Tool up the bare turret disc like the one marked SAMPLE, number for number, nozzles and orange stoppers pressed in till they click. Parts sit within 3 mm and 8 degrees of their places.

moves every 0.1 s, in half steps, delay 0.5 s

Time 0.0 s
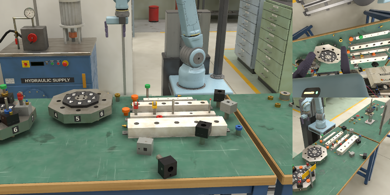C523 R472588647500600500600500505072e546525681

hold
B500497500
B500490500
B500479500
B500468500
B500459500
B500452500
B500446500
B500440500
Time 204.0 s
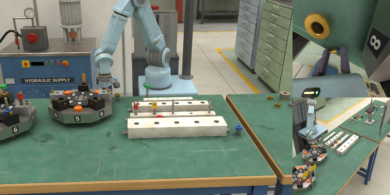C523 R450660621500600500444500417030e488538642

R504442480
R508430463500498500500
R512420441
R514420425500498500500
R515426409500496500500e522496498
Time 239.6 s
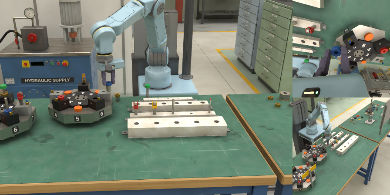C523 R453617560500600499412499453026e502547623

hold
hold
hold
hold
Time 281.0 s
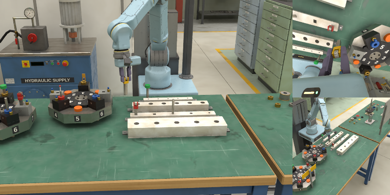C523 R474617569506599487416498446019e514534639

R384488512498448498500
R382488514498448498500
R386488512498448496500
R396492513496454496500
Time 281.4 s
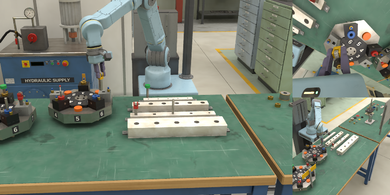C523 R448614572512599492442500418019e498539634

R410498511496460498500
R441512506496472498500
R468530503498486498500
R488532501
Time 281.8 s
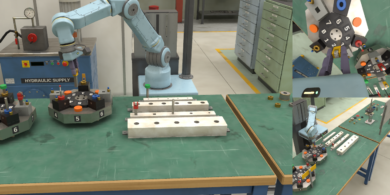C523 R419611575517598497484500401019e472553630

R498522500
R500512500
R500504500
hold
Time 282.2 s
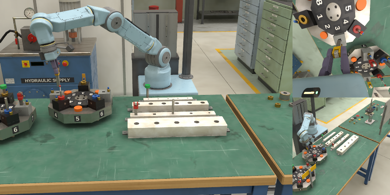C523 R405614577520598499505498400019e458565629

hold
hold
R500500500500498500500
R500502502502498502500
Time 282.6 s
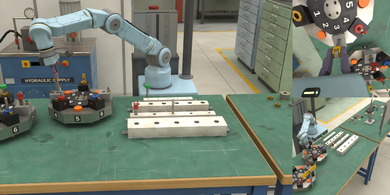C523 R404617577520598499505498400019e458566629

R500506502
R500508502
R500512500
R500512500
R500510500
R500510500
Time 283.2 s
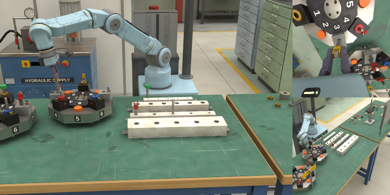C523 R404617577519598500506499400019e458565629

R500512500
R502512500
R502510500
R500508500
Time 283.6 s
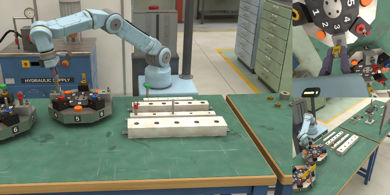C523 R404620577519598500506499400019e459565628

R500510500
R500510500
R500510500
R500510500
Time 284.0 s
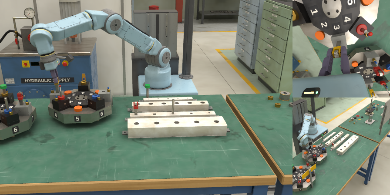C523 R404623577519598500506499400019e459565628

R500510500
R500506500
R500506500
R500510500
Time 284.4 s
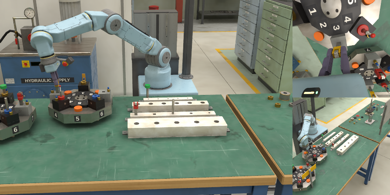C523 R404625577519598500506499400019e459566628

R500512500
R500500500
hold
hold
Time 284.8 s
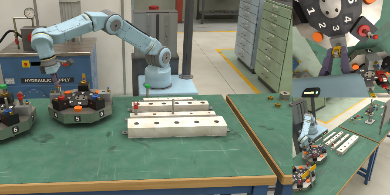C523 R404626577519598500506499400019e459566628

hold
hold
hold
R500500500500500500510
R500500500500500500509
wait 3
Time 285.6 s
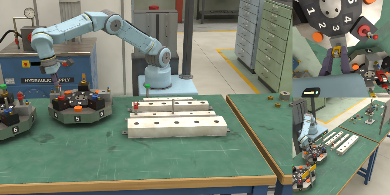C523 R404626577519598500506499400019e459566628

hold
R500500498
R501498494
R500482496
R502460498
R516444500500504500500
R537442496502508502490
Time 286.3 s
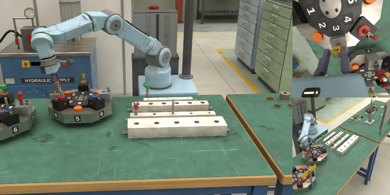C523 R404626577519598500506499400028e459566628

R567468495502516502500
R587500493500522502500
R599516492500524502500
R607518491502526502500
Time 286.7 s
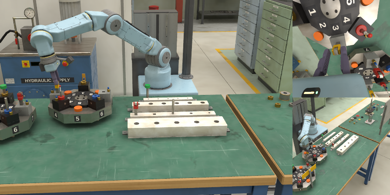C523 R404622577519598500506499400029e459566628

R613518492502528500500
R616518490500528500500
R616518490500528502500
R613518492500528502500
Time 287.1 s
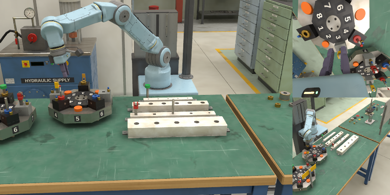C523 R420616575517599498492499400018e475551630

R613518492500528500500
R612518489500528500500
R614518490502528500500
R613518492500528500500
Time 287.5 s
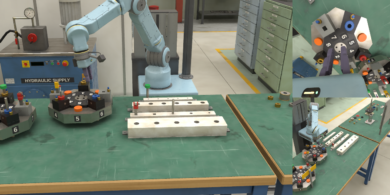C523 R445620573515599495471499404019e493541633

R614518490500528500500
R616518490500528498500
R616520490498528498500
R613518492498528500500
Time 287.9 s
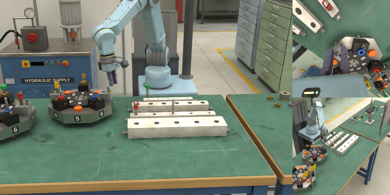C523 R468624571513599492453499412019e504537636

R606516491500526500500
R595516492500524498500
R577512492498520498500
R557508496498514500500
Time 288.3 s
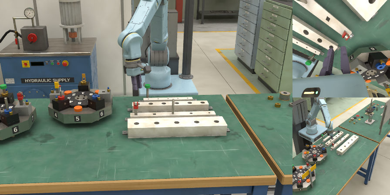C523 R493628569511599489436499424019e517535638

R538506498500508500500
R526504497500506500500
R514502497
hold
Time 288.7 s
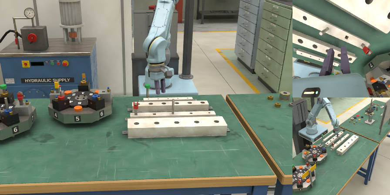C523 R519632567509599486420499440019e531535640

R500500500
hold
hold
R500504500
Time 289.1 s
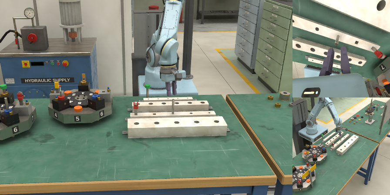C523 R527633566507599485417498445019e534536640

R502524496500500498500
R505544494
R505544494
R504530496498500498500
R504516500
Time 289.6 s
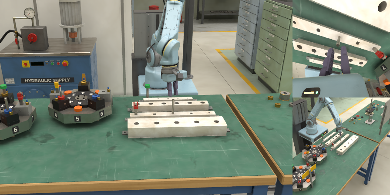C523 R527633566508599485417498445018e535536640

R506508503
hold
R502502500
R500500500500500500481
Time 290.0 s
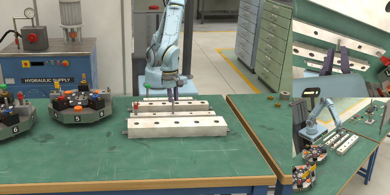C523 R528640565508599485417499445019e535538635

hold
hold
hold
hold
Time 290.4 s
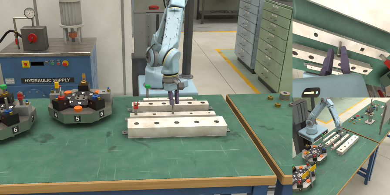C523 R529643565509598485416499445019e535539634

hold
hold
hold
R500482500
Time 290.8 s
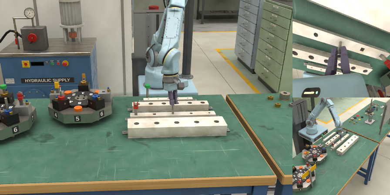C523 R529643565509598485416499445009e535539634

R498460500
R484440500
R464430498500502500500
R430438497
R400452496500504500500
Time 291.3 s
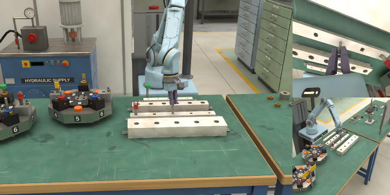C523 R529641565509598485416499445009e535538635

R386460496
R384460496500502500500
R384462496500504502500
R382464496
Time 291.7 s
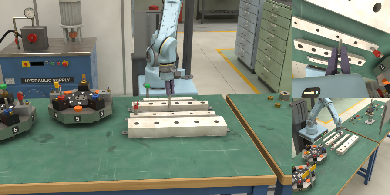C523 R521628565509598484416499446009e531534641

R386468496500504500500
R384468496
R380468496500504500500
R384470496
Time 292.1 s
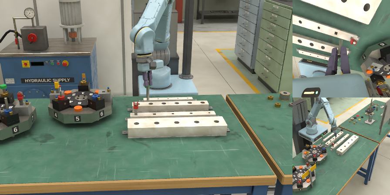C523 R495619564509598484415499448009e521534640

R392474495500502500500
R404480496500504502500
R434498497
R462518498
